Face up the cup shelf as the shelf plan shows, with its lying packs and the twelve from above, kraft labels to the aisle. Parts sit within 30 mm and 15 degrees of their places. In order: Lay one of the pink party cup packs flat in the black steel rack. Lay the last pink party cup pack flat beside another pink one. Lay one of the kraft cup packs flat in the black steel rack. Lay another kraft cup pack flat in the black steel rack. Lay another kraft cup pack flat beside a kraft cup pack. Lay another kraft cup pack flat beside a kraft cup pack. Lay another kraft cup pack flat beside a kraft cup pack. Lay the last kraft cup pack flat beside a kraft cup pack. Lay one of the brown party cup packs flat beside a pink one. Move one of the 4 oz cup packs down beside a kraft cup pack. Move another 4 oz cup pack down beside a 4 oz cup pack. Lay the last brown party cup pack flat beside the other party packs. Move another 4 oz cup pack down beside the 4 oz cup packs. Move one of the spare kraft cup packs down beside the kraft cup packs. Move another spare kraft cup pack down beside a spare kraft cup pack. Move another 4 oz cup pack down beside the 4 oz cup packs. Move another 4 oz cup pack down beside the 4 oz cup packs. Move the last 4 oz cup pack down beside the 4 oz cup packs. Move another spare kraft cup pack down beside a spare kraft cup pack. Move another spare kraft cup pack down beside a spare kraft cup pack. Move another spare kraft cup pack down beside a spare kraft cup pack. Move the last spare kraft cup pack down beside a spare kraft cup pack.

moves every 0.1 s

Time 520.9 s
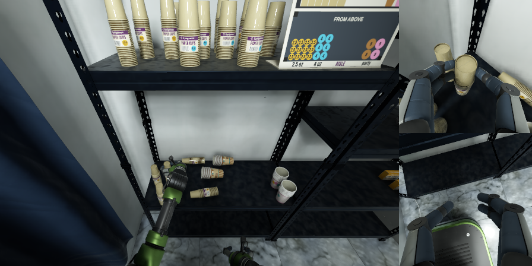C538 R543715303512585552598497481044t500469645i512530646m488531646e558649187 L455678395439552560570500571034t500526645i512475646m488474646e453662266 E500538

L500500499
hold
hold
hold
L495503499
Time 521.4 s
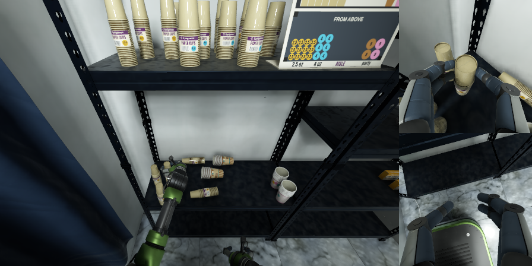C538 R543715303512585552598497481044t500469645i512530646m488531646e558649187 L455678395439552560570500572034t500526645i512475646m488474646e453662267 E500538

L491507498
L488510498501500499500
L488509498
L489508499
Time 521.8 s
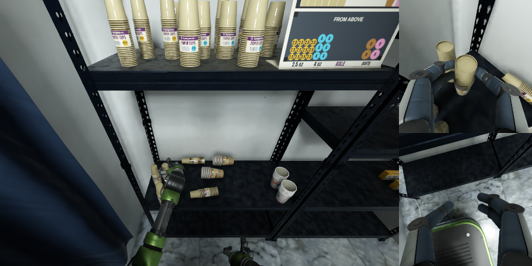C538 R544715303512585552598497481044t500469645i512530646m488531646e558649187 L451682394439552560570499572034t500526645i512475646m488474646e452663265 E500538

L491508499
L495507499
L498507499t500489497i500508498m500509497
Lt500496499i500503499m500503499
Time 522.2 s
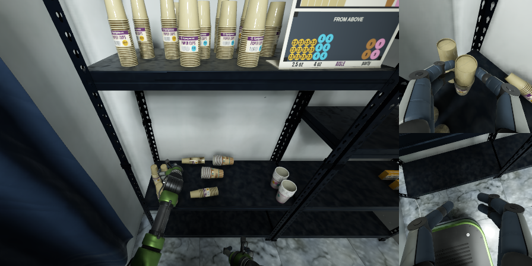C538 R544715303512585552598497481044t500469645i512530646m488531646e558649187 L450684394439552560570499572035t500526645i512475646m488474646e451663265 E500538

Lt500501500i500499500m500499500
Lt500502500i500498500m500498500
Lt500503500i500497500m500497500
Lt500504500i500496500m500496500
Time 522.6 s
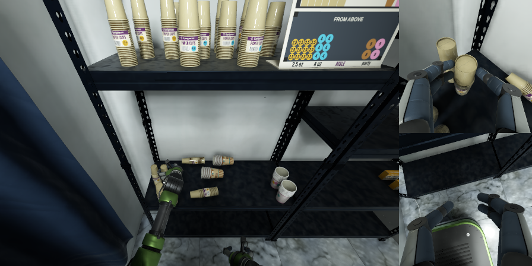C538 R544715303512585552598497481044t500469645i512530646m488531646e558649187 L450685394439552560570499571040t500529645i512472646m488471646e451663265 E500538

hold
Lt500503500i500499500m500498500
Li500499500
hold
Lt500501500i500499501
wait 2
L503491496
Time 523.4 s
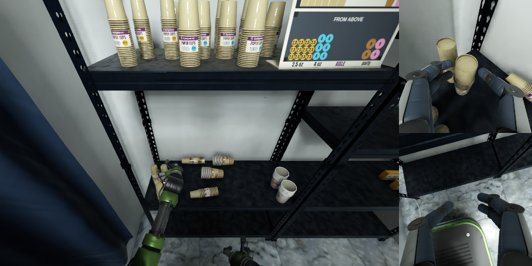C538 R544715303512585552598497481044t500469645i512530646m488531646e558649187 L450685394439552560570499572047t500533645i512468647m488469646e451663265 E500538

L506483493
L509472490
L508464489500499498500t500501500i500499500m500499500
L497456496502496493500
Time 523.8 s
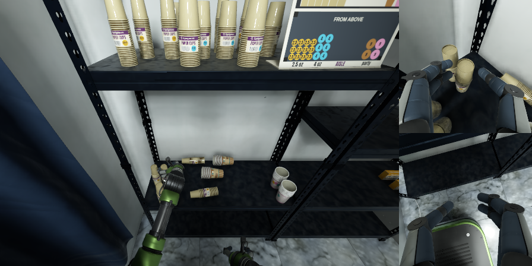C538 R544715303512585552598497481044t500469645i512530646m488531646e558649187 L452675391440553560570498572048t500533645i512468647m488469646e451663264 E500538

L484452506503494488500
L471453516504493483500
L464457522504492481500
L460462525504492480500
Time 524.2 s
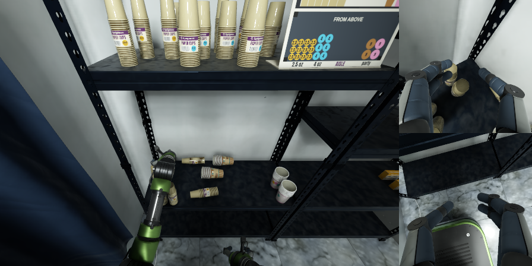C538 R543715303512585552598497481044t500469645i512530646m488531646e558649187 L443660397446561557561482577048t500533645i512468647m488468646e450661270 E500538

L461466525504493481500
L466471521504494484500
L473477516503496488500
L483486510502497492500
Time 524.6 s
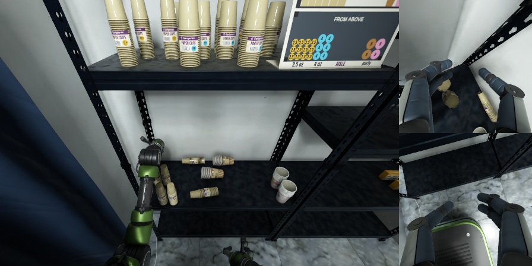C538 R544715303512585552598497481044t500469645i512530646m488531646e558649186 L433652403453568556553470580048t500533645i512468647m488468646e447658280 E500538

hold
hold
hold
hold
L500499499 B500498500
